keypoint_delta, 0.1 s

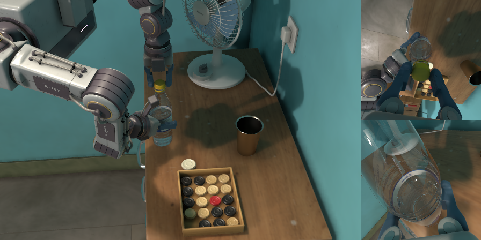R -63 813 907, 59 42 69, 76 0 -65, 60. L -66 671 903, 0 100 0, 100 0 4, 30. Base. Camera 896, -1 67 74, 100 2 0

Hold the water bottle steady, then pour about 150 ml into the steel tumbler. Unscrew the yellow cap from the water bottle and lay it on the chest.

R500501500503500497496500504 L500498500485499518515499482 B500500500
